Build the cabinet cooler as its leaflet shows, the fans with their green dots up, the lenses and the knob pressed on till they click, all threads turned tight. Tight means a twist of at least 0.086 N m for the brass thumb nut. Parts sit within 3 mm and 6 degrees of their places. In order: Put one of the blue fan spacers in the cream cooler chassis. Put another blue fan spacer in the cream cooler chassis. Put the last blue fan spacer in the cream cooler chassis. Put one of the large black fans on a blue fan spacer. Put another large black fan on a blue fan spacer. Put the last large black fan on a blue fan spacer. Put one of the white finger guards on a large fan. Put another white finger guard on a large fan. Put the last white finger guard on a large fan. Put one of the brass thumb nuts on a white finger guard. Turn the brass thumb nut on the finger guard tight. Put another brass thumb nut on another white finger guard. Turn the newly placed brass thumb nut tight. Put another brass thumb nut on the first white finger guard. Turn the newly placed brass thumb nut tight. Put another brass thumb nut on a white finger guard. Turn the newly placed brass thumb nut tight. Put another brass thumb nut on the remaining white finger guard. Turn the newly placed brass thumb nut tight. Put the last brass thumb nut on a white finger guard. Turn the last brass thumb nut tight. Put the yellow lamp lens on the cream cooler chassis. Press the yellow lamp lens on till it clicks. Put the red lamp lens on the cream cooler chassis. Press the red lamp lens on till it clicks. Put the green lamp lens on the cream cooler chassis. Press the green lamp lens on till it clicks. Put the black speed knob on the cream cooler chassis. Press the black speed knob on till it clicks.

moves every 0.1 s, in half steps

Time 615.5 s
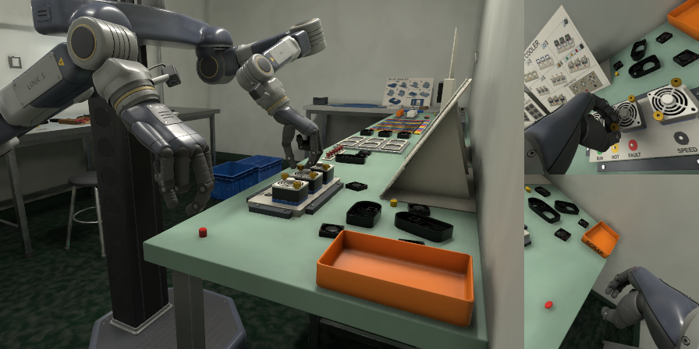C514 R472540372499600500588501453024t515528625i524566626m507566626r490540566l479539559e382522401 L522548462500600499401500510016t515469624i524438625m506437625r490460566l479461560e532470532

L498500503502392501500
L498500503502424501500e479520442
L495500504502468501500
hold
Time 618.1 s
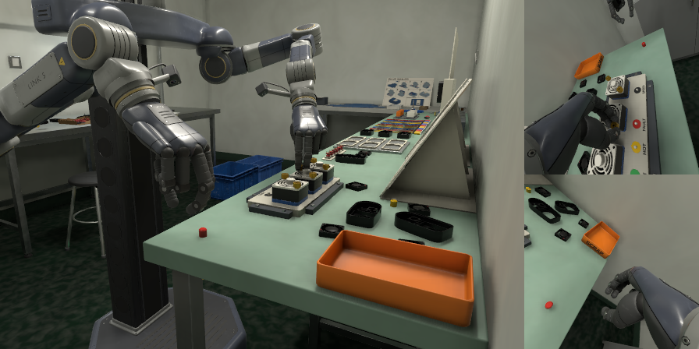C514 R473540373499600500588501453024t515528625i524566626m507566626r490540566l479539559e382522401 L523548463500600500498500600004t516462623i523442624m506444624r490458556l478459551e535471561

L500498500500564500500t501489496m500505498
L499498502500572500500t501488496m500504498e513588495
L499500502500578500500
L497500501502590501500e506560448
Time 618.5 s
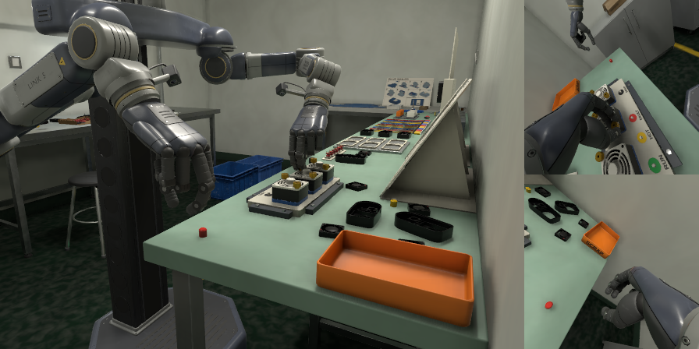C514 R473540373499600500588501453024t515528625i524566626m507566626r490540566l479539559e382522401 L523548462501600500548500588006t517463624i523441625m506444625r490457556l478459551e538488561

L497500501502604501500
L497500501502610501500e494524395
L496500502503610499500
L496498502501612498500e475498379
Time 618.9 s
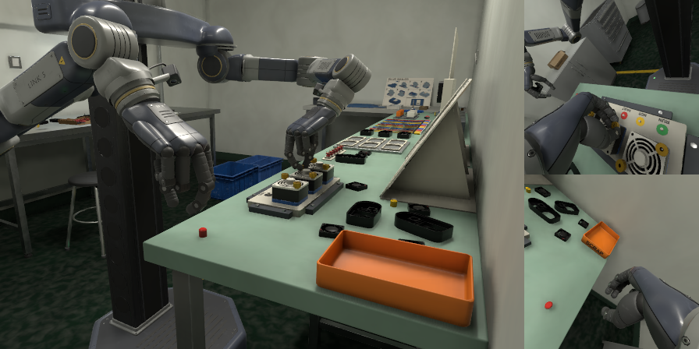C514 R473540372499600500588501453024t515528625i524566626m507566626r490540566l479539559e381522402 L523548462500600499596500527006t517463624i523440625m506443624r490457556l478459551e537494541

L496498502503610499500
L497498505503574499500e473486422
L497498505503528499500
Lt497489496m500503499
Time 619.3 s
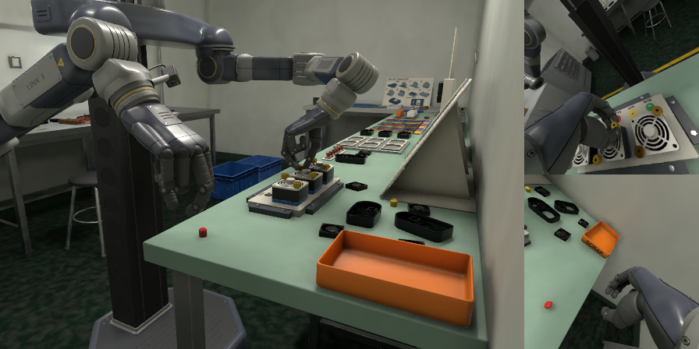C514 R472540372499600500588501453024t515528625i524566626m507566626r490540566l479539559e381522401 L523548462500600499596500474006t518463624i523440625m506444624r490457556l478459551e532492525

Lt497488496i499506498
Lt498489496i499505498
Lt500496498i500502499m500502499
Lt501500500i500499500m500500499
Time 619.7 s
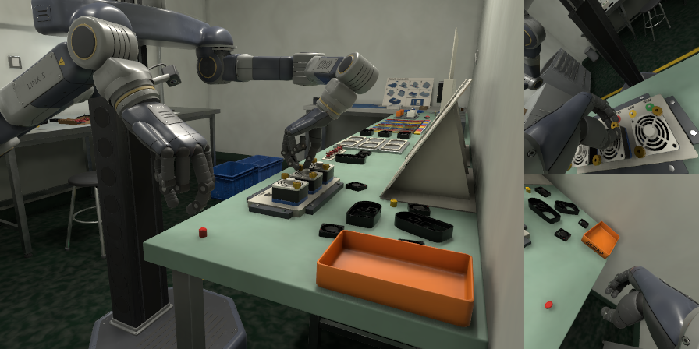C514 R473540372499600500588501453024t515528625i524566626m507566626r490540566l479539559e381522401 L523548462500600499596500473007t517464624i523440625m506443625r490457556l478459551e532492525

Lt501502500i500498500m500498500
Lt500502500i500496500m500497500
Li500497500
L499498504i500500501m500498500
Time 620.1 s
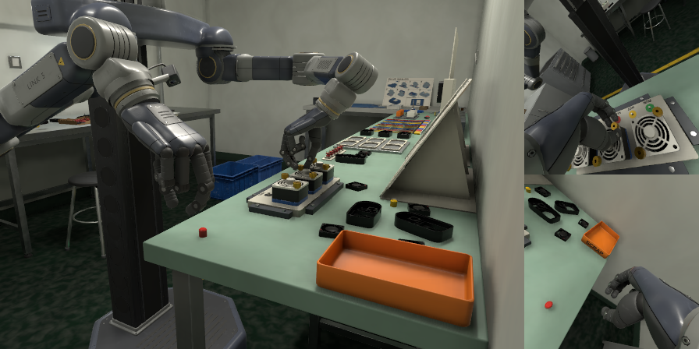C514 R472540372499600500588501453024t515528625i524566626m507566626r490540566l479539559e381522401 L523548462500600500596500473012t518467624i524437625m506441625r490457556l478459551e532492525

Li500502500e498514499
Le498530496
L498500503500502500500e496536492
L499500502e493534496
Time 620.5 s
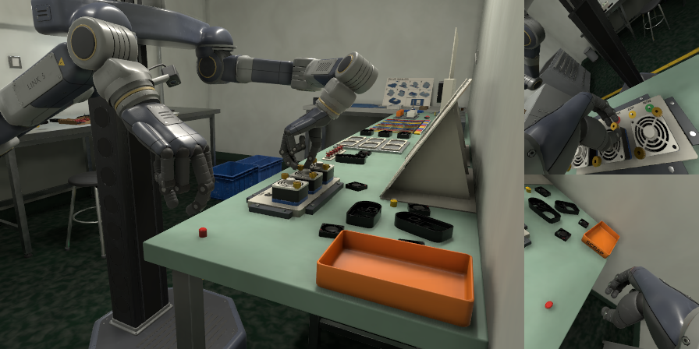C514 R472540373499600500588501453024t515528625i524566626m507566626r490540566l479539559e381522401 L523548462500600500596500473012t518467624i524439625m506440625r490457556l478459551e532497525

L499500502500490500500e497532505
L498500503500448500500
L499500504499410497500t500501500m500499500
L500500507498394499500
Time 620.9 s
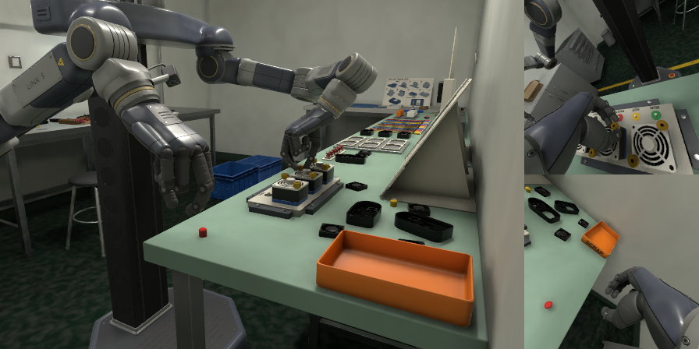C514 R473540372499600500588501453024t515528625i524566626m507566626r490540566l479539559e382522401 L523548462501600500600499509012t517467624i524439625m506440625r490457556l478459551e534505534

L499498504499390502500
L499496502499388502500r500501501l500500501
L496498502497390501500e499518594
L496498502497398501500r500500501
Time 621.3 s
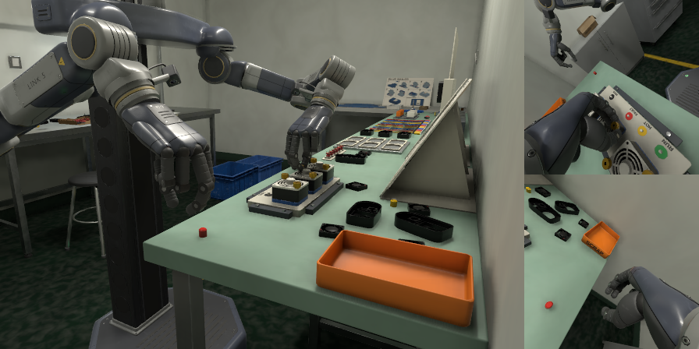C514 R472540373499600500588501453024t515528625i524566626m507566626r490540566l479539559e381522402 L523548462501600501560499580014t517467624i524439625m506439625r490458556l478459552e535512556

L498498503497406501500r500500501
L496500502500408500500t499501500i500499500m500499500r500502503l500500502e491518530
L496500502500408500500r500501504l501501503e479558498
L497500501500404500500r500501504e469588467
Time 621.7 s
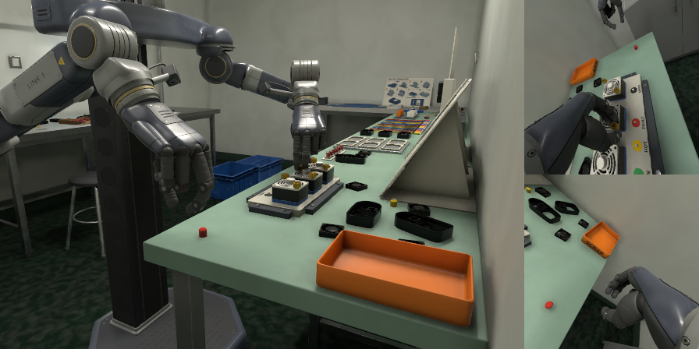C514 R472540373499600500588501453024t515528625i524566626m507566626r491540566l479539559e382522401 L522548462500600500493500600015t517468624i524438625m506439624r490459559l477459554e533517563

L500500500500396500500l501501502e473570440
L499500502498410499500i500500501r500500502l501501502
L497498501498452499500t499501501r500500502l501501503
Lt499501500r500501503
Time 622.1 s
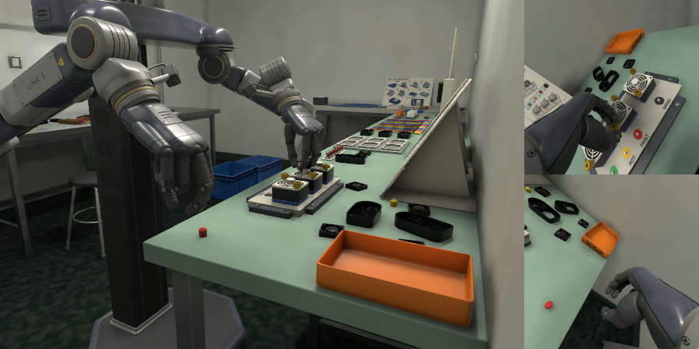C514 R472540372499600500588501453024t515528625i524566626m507566626r490540566l479539559e382522401 L522547462500600499438501579016t516469624i524438626m506438625r490459563l479460557e529527553

Li500499500r500500502
Lt499495500i500506500m501504501r500500503l500500502
Lt499496500
Lt499496500m500504500
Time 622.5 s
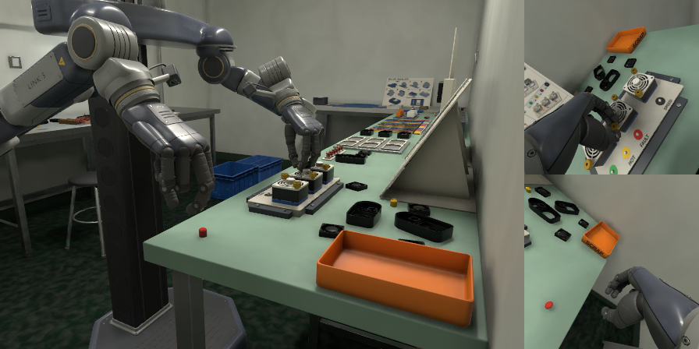C514 R473540373499600500588501453024t515528625i524566626m507566626r490540566l479539559e382522401 L522547462500600499438501579011t515467624i524442626m507440626r490460566l479461559e529527552

Lt500498499i500502499m500501499
Lt501492497i499504498m499504498r500500498l500500498
Lt502486495i499506497m500506497r500500497l501500497
L499500504500520500500t502485495i498507497m499507497
L499500504502562501500r500500497l501499497
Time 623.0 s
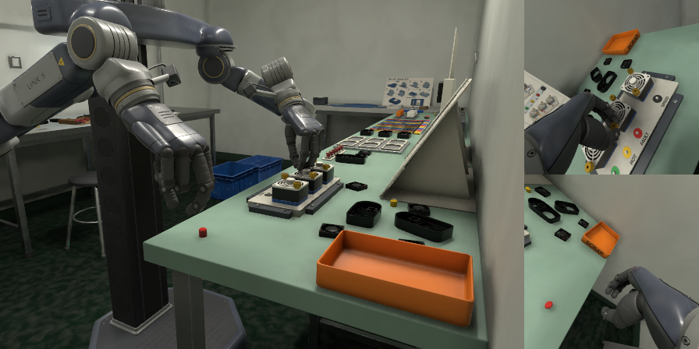C514 R472540372499600500588501453024t515528625i524566626m507566626r490540566l479539559e382522401 L522548462500600500449500586006t516464623i524443625m506442625r490460564l479461557e529527554

L501500503502592501500t501487496r500500497e510478550
L501498503500600500500t501485495i499509497m500507497l500500498
L501498503498590499500t500483494i499510497m500507497r500500497l500500498
L501498503497554501500t500481492i498511496m500508496l500500498e503492502
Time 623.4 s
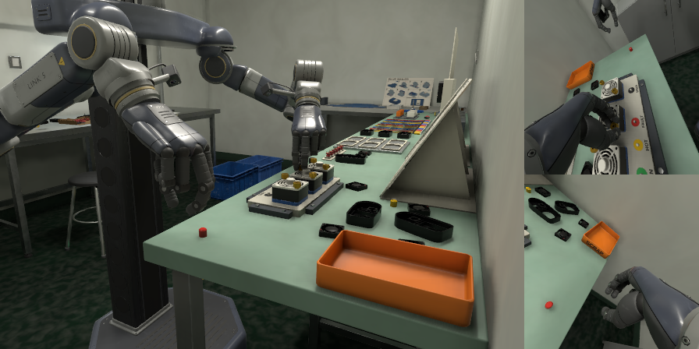C514 R473540373499600500588501453024t515528625i524566626m507566626r490540566l479539559e382522401 L523548462501600501509499600006t517464624i524443625m505443624r490460561l479460555e531523560

Lr500500497l500499498
Lt499485494i498508497m500506497r500499497l500499498
Lt498489496i498507497m501504498l500499498
L499498502500510500500
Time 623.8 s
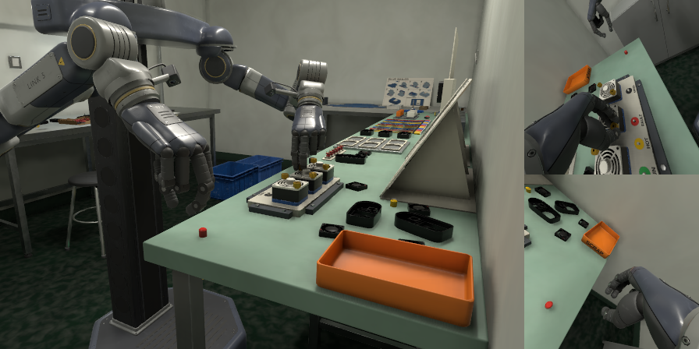C514 R472540373499600500588501453024t515528625i524566626m507566626r490540566l479539559e382522402 L523548462500600500517500599006t516464623i524443625m506443624r491459557l478459552e531522561

L501498503500546500500r499499499l500499499
L501500503500582500500t499488496
L502500501500602500500t499486495i499508497m499506497r499499499
L502498501500604500500t499484494i498509497m499507497r500499499
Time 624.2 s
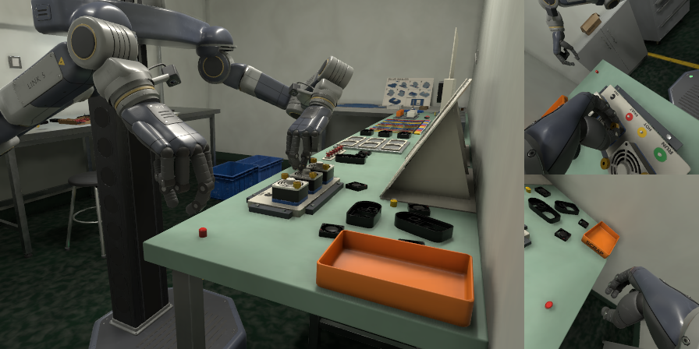C514 R472540373499600500588501453024t515528625i524566626m507566626r490540566l479539559e382522402 L523548462500600500572500569006t516464623i524443625m506442624r490458556l478458551e532519552

L499498502500568500500t500482493i498510496m499508496e508470445
L499498502500524500500t500481493i498511496
Lt499481493
hold
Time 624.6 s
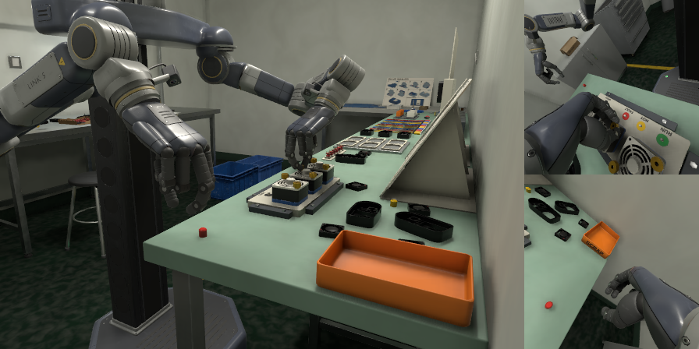C514 R473540373499600500588501453024t515528625i524566626m507566626r490540566l479539559e382522401 L523548462500600500584500553005t516463623i524443625m505443624r490457556l478458551e534516546

L499498502500506500500
L499498502500542500500
L500498500501584498500t498483493m501507497
L498498499501606498500e488446400
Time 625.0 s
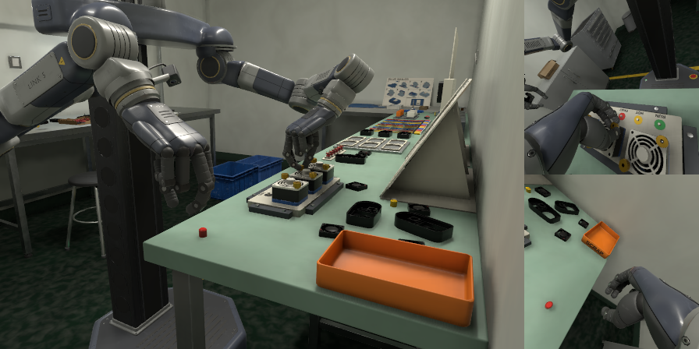C514 R473540373499600500588501453024t515528625i524566626m507566626r490540566l479539559e381522401 L523548462500600500597500524005t517463623i524443625m505443624r490457556l478458551e533512537

L497498501500604500500t501483493i497509496e486430406
L499496502500568500500
L498496503500526500500e494478477
Lt497483493i498511496m499508496
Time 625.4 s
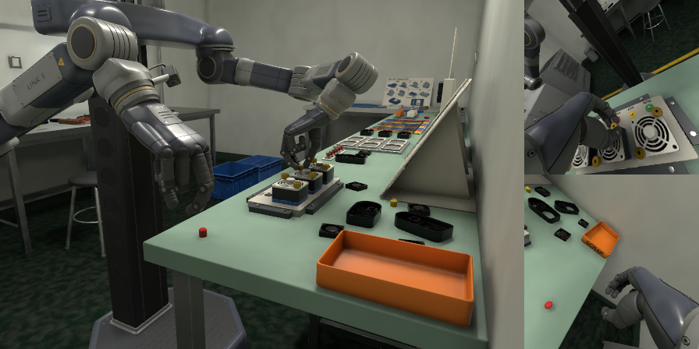C514 R473540372499600500588501453024t515528625i524566626m507566626r490540566l479539559e381522401 L523548462500600500596500473005t520463623i523443625m506443624r490457556l478458551e531503524

Lt496482492
Lt495487496i499507498m500505498
Lt495488496
Lt497493498i499503499m500503499
L499498502t500499500i500501500m499501500
Lt501500500i500499500m499499500
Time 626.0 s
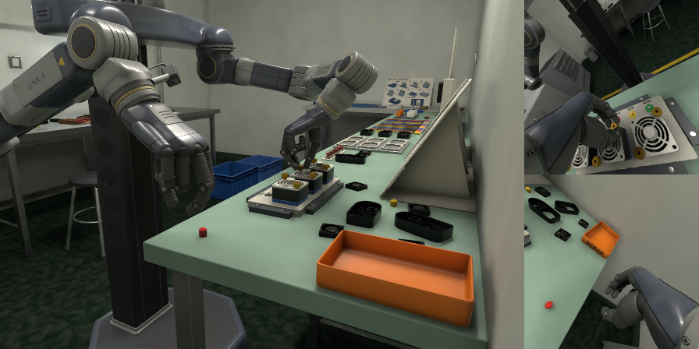C514 R472540373499600500588501453024t515528625i524566626m507566626r490540566l479539559e381522401 L523548462500600500596500473007t519465624i524443625m505442625r490457556l478458551e531502524

Lt500502499i500498499m500497499
Li500498499
Lm500498500
hold
hold
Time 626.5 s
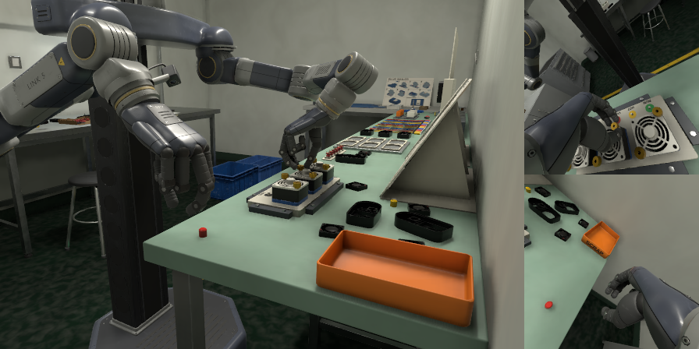C514 R472540372499600500588501453024t515528625i524566626m507566626r490540566l479539559e381522401 L523548462500600500596500473012t520466623i524440625m505439624r490457556l478458551e531502524

L499500504498478499500
L499500504498436499500
L499500504500404500500e522532592
L499500504499392502500
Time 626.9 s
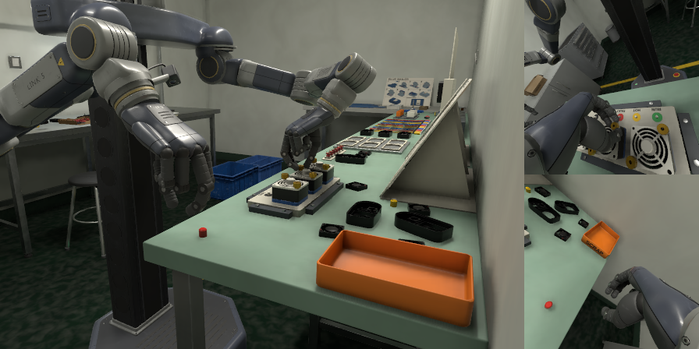C514 R473540372499600500588501453024t515528625i524566626m507566626r490540566l479539559e382522401 L523548462501600500599499515011t519466623i525440625m505439625r490457556l478458551e534507536

L498500503499390502500i500498500r500500501l500500501e510530606
L498498503498390499500
L498498503498394499500
L496498502497402501500t499501501r500501502l501501502e496506570
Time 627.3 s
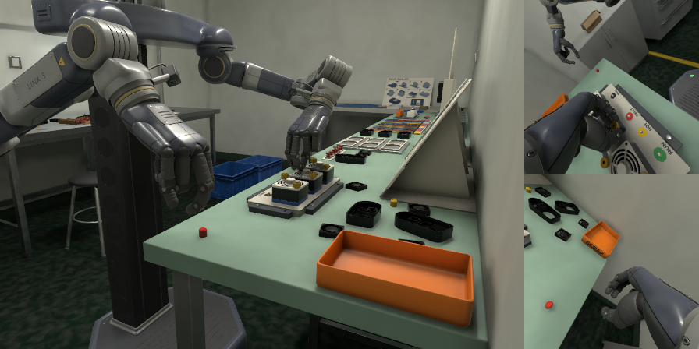C514 R472540373499600500588501453024t515528625i524566626m507566626r490540566l479539559e381522401 L523548462501600501556499583012t519466623i525439625m505439625r490457557l478458552e535512557

L496500502497406501500t497502501m501499500r500502503l500501503
L496500502499408502500i499499501r500503504l501502505e488528521
L499500502499406502500m501498501r500501505e475572488
L500500500500400500500m500498501l501501503e467590456
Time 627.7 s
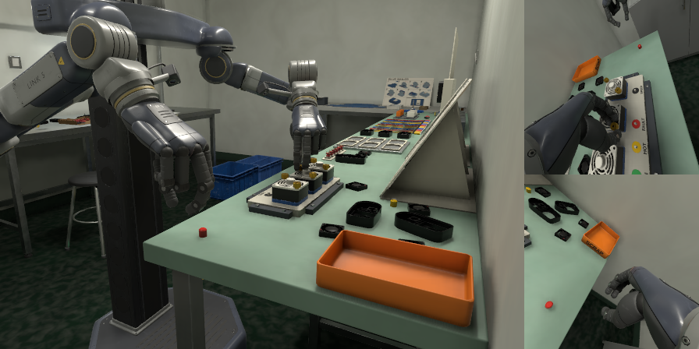C514 R472540373499600500588501453024t515528625i524566626m507566626r491540566l479539559e382522401 L522548462500600500488500599015t517468624i524438625m506438624r490460561l478460556e532519562

L499500502500394500500
L499498502500422500500t499501500r500500502
L499498502501468498500l500500501
Lr500500502
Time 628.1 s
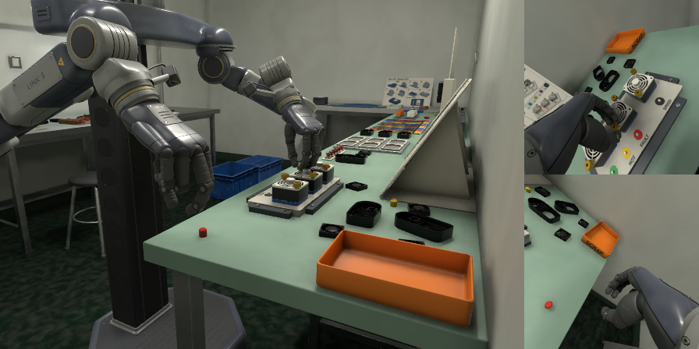C514 R472540372499600500588501453024t515528625i524566626m507566626r490540566l479539559e382522401 L522547462500600499438501579016t516469624i524437626m506437625r490460564l478460558e530526553

Li500502500m500502500l501501502
L498500503500500500500t499497501i500506500m500505500
hold
L499500502t500496500m500505500
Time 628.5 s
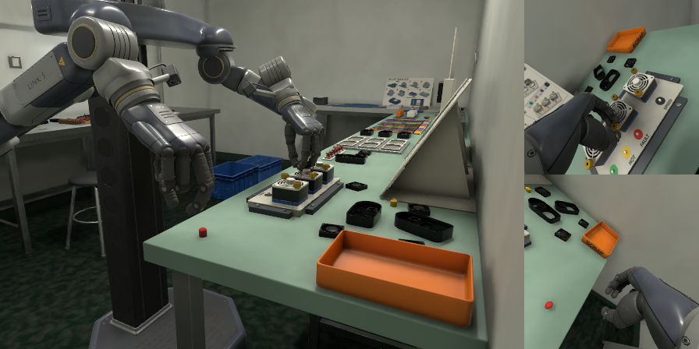C514 R473540373499600500588501453024t515528625i524566626m507566626r490540566l479539559e382522401 L522547462500600499438501579011t515467625i524441626m506440626r490460566l479461560e530526553

Lm500501499
Lt501490497i499505498m500504498r500500499l500499498
L498500503500502500500t501483494i498509496m500507496r500500497l500500497
L498500503500532500500t501483493
L501500503502574501500t501482493i498510496m500509496r500500497l501500497
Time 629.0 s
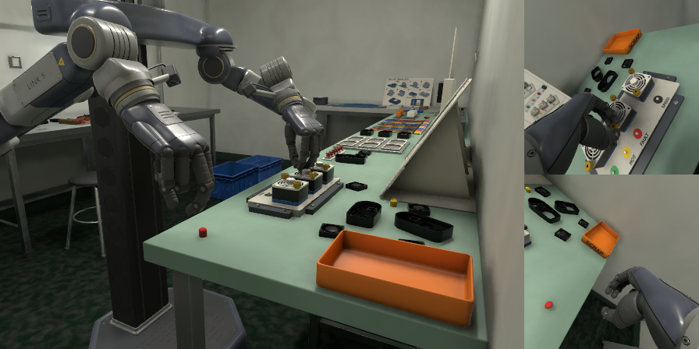C514 R472540372499600500588501453024t515528625i524566626m507566626r490540566l479539559e382522401 L522548462500600500447500585007t515464624i523444625m506442625r490460563l479461557e530526555

L502500504500596500500t501482493m500510496r500500497e507482546
L501498503498600499500t501480493i498511497l501499498
L501498503497580501500t499480492i498512496r500500497l500500498
L499498502499542502500l500500498
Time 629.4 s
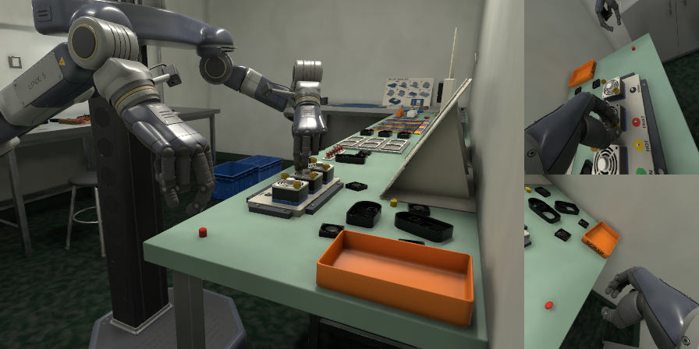C514 R473540373499600500588501453024t515528625i524566626m507566626r490540566l479539559e382522401 L523548462500600500512500599001t519461623i524444625m506445624r491460560l479460555e531523561

L496496502t495488496i498510496m499505498r499499497l500500498
Lt498492497i498505498m500503498l500499498
hold
Lt498493498i499504499m500502499
Lt497498499i499501499m500498500r500500502l500500502
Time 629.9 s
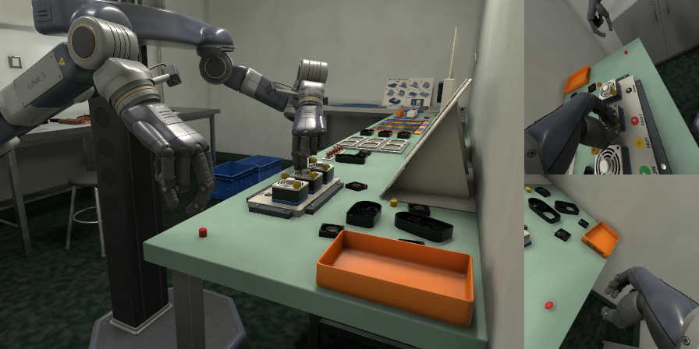C514 R473540373499600500588501453024t515528625i524566626m507566626r490540566l479539559e382522401 L523548462500600500517500599001t518461623i523445625m506445624r490459557l479460552e531523560

Lt497506501i500495500m500494501r500501504l500501504
Lt497508501i500493500m501492501r500501508l500501507
Lt498508501i500493500m501491501
Lm501494501r500499504
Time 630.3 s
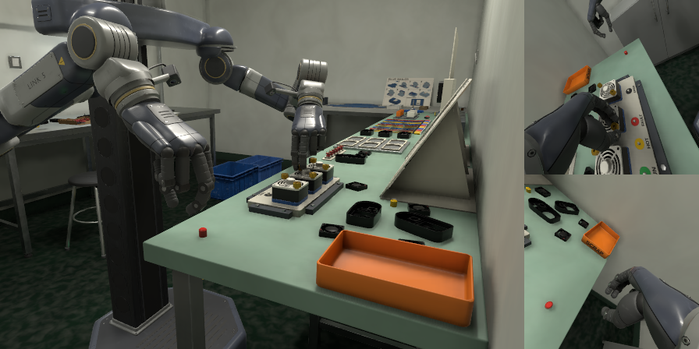C514 R472540373499600500588501453024t515528625i524566626m507566626r491540566l479539559e382522401 L523547462500600500517500599015t515468624i524438625m506439625r490460565l478461558e531523560

Lt500502500i500499500r500499502
Lt500499500
L501502503500482500500t500499500
L501502503500442500500e492514502
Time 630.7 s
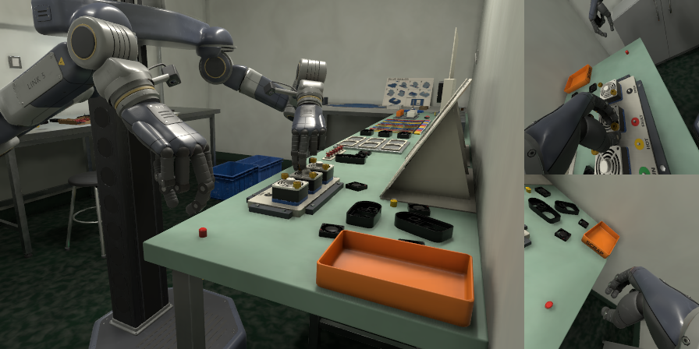C514 R472540373499600500588501453024t515528625i524566626m507566626r491540566l479539559e382522401 L522547462500600500512500599017t515469624i524437625m507437625r490460566l478461559e531523560

L499502502500410500500
L497502501500400500500m499498501
L498500499500400500500
L498498499501396498500m500501500
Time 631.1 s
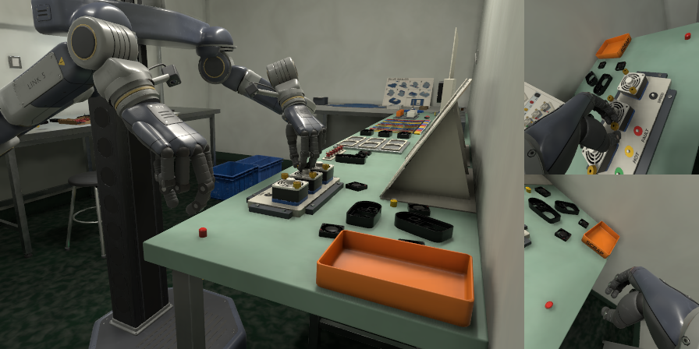C514 R473540373499600500588501453024t515528625i524566626m507566626r490540566l479539559e382522401 L523548462499600500444500583018t515469624i524437625m506435626r490460567l478461559e530526554

L497498501499398497500e495494407
L499498502499436497500
L499498504501478498500m500501500
hold
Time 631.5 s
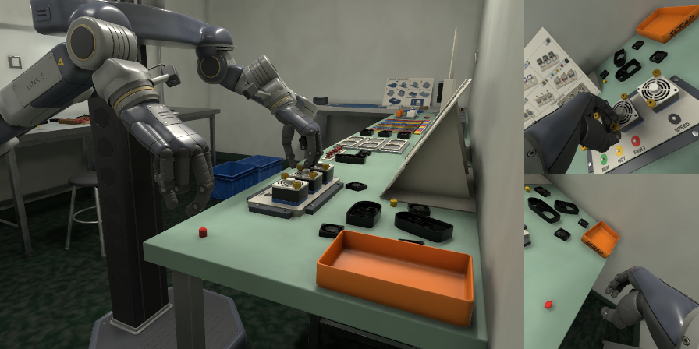C514 R472540372499600500588501453024t515528625i524566626m507566626r490540566l479539559e382522401 L522548462500600500412500547017t515469624i524437625m507437626r490460567l479461559e529525542

L498500503500500500500t500496500i500503500m500505500
Lt500495500i500504500m500506500
Li500504500m500506500
Lt500498500m500501499
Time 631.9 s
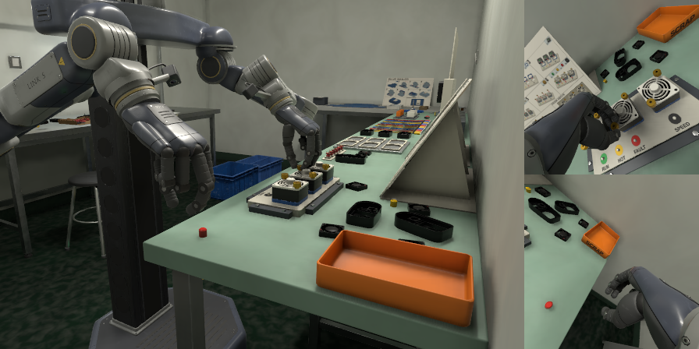C514 R473540372499600500588501453024t515528625i524566626m507566626r490540566l479539559e382522401 L522548462500600500412500547010t515466625i524441625m507441626r490460567l479461559e529525542

L501498503t501494498i500502499m500504498r500500499
Lt501486495i499505498m499507496r500500497l500500497
L499498502500506500500t501486495i499506498l501500497
L499500502500546500500r500500497
L501500503500588500500t502487495i499505498m500507497r500500497l501499498e509500583
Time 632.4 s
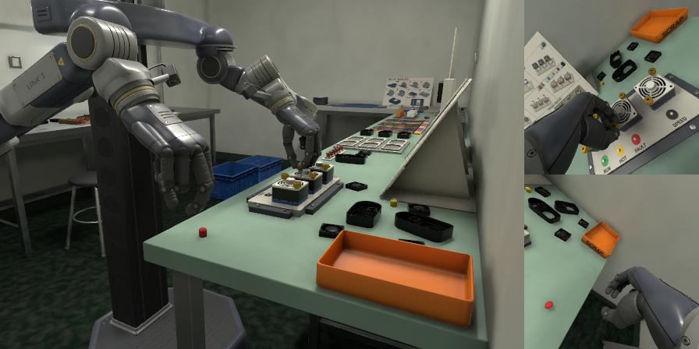C514 R472540372499600500588501453024t515528625i524566626m507566626r490540566l479539559e382522401 L522548462500600500420500560006t515464624i524443625m506442625r490460564l479461557e529526546

L502498504500604500500t502485495i499505498m500508497r500500497l501500498
L501498503499600502500t500482493i498508497m500508497r500500497l500500498
L500496500497564501500t497480492i498511496r500500497l500500498
L497496501496524499500t493484493m500504498l500500498
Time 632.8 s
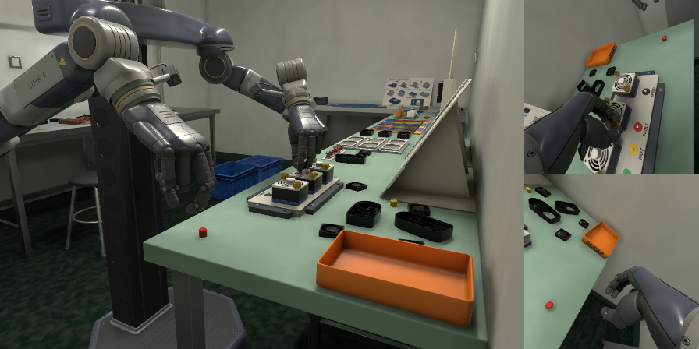C514 R473540373499600500588501453024t515528625i524566626m507566626r490540566l479539559e382522401 L523548463500600500473500596004t522462623i523440625m505446624r490460560l479460554e530525559

Lt491487495i499510497m501501499r500499497l500499498
Lt490486495m501502499l500499498
L497496501500500500500t495489496i498508497m500502499
Lt497495499i499503499m500501500r500500501l500501500
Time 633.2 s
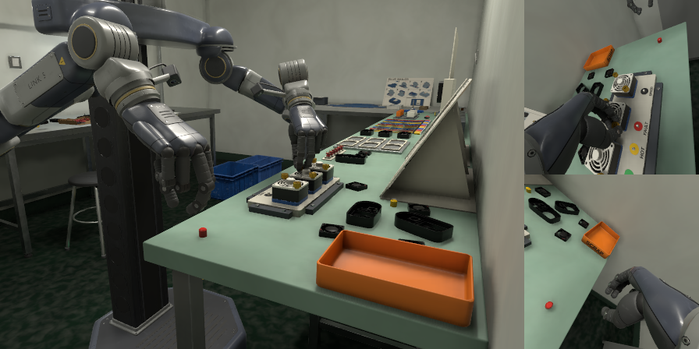C514 R473540373499600500588501453024t515528625i524566626m507566626r490540566l479539559e382522401 L523548463500600500475501597004t522463624i524440625m505446624r490459557l479459552e530525560

Lt501500500i499499500m499500500l500501501
L497498501t500502500i500498500m500498500r500501501
L497498501t500502500i500497500m500497500
hold
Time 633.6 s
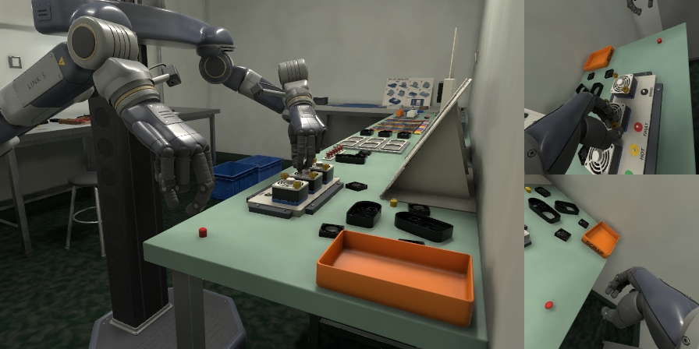C514 R473540373499600500588501453024t515528625i524566626m507566626r490540566l479539559e381522401 L523548462500600499475501597009t523465624i524438625m505444625r490460559l478460553e530525560

Li500499500
Lt499501499i500501500m500500499
Lm500500499
hold
L499500502500496500500
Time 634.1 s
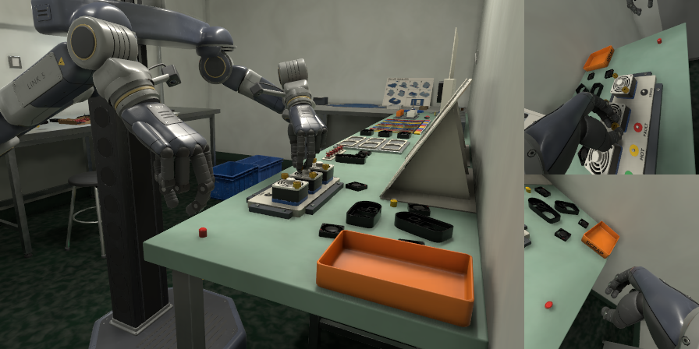C514 R472540372499600500588501453024t515528625i524566626m507566626r490540566l479539559e382522401 L523547462500600499475501597011t522466623i524438625m505442624r490460559l478460553e530525560

L498500503500460500500t500499500
L498500503502418501500
L497498501500398500500
L496498499498392499500
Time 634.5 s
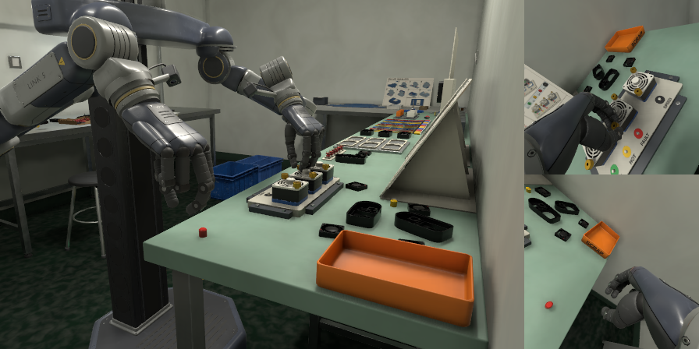C514 R473540373499600500588501453024t515528625i524566626m507566626r490540566l479539559e382522401 L523548462500600500431500573010t522466623i524438625m505442624r490460559l478460553e529526550

L497498501498404499500
L499498502501422498500m500501500
L497500501503432499500e505458436
L497500501500448500500m500502500e524424458
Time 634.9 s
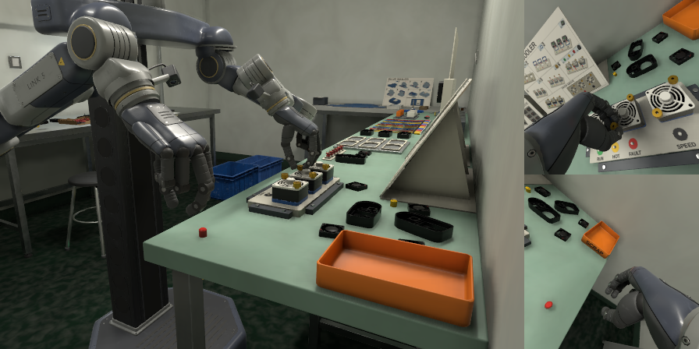C514 R473540372499600500588501453024t515528625i524566626m507566626r490540566l479539559e382522401 L522548462500600500402500518011t522465623i524438625m505441625r490460559l478460553e528523533

L501498503501474498500
L499498504m500503499
L498498503500500500500
Lt493504501i500505500m501499500r500500508l501501507
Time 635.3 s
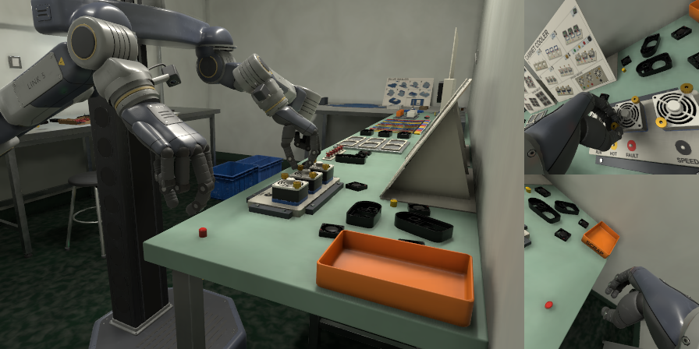C514 R473540373499600500588501453024t515528625i524566626m507566626r490540566l479539559e382522401 L522548462501600500400500506010t522465623i524439625m505442624r490460559l478460553e529517531

Lm501498501
Li500503500
Lt498494499i499501499m500503499r500499501l500500501
Lt500485496i498505498m500507497r500500497l500500498
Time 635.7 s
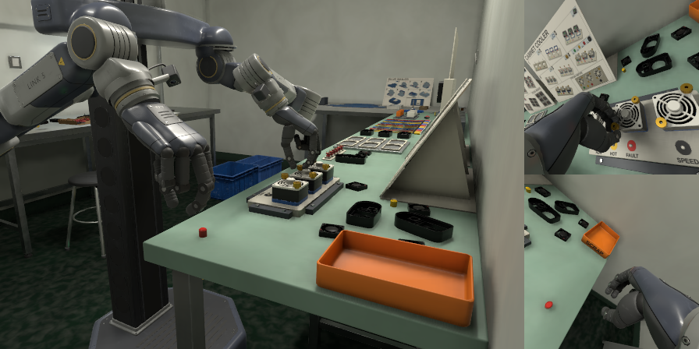C514 R473540372499600500588501453024t515528625i524566626m507566626r490540566l479539559e382522401 L522548462500600500400500506010t515466624i524442625m506441625r490460566l479461559e529517531

Lt502478492i498509496m500510495
Lt501485494i499507497m500508496r500500497l501500497
Lt501484494i499509496m500509496r500500497
L500498500500526500500i498509497l501499497e519472525
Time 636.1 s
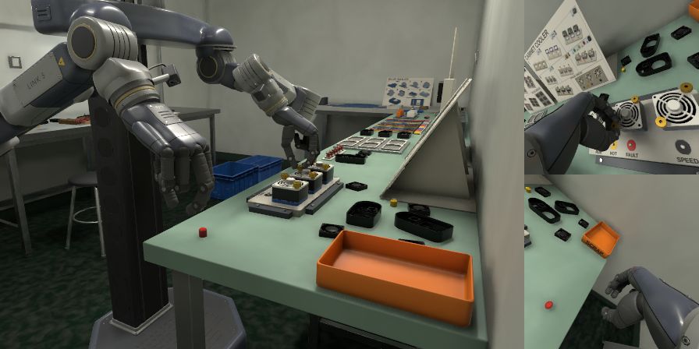C514 R472540372499600500588501453024t515528625i524566626m507566626r490540566l479539559e382522401 L522548462500600500400500509006t516464623i524443624m506443624r491460562l479461556e529517531

L501498503500570500500t501484494r500500497e534460571
L499498504499598502500t501481493i498509497m499510496r500500497l500500498
L499498504499608502500t499481493l500500498
L499498502498586499500t497481493r499499497
